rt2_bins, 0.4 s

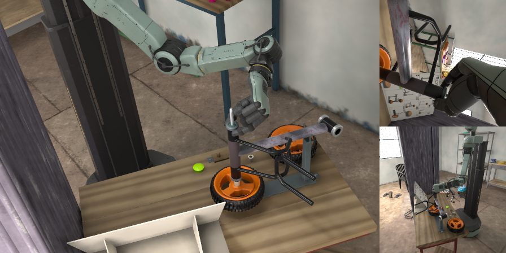R 671 175 1020, -8 -88 -47, 100 -9 0, 13, tips 21 33 148, 21 77 150, 8 54 76, -14 51 67. Base. Camera 1581 -361 1959, -69 30 -66, 49 86 -12

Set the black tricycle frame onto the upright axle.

0 128 128 122 128 128 128 255 128 113 133 126 144 134 128 128 128 128 128 128 128 128 128
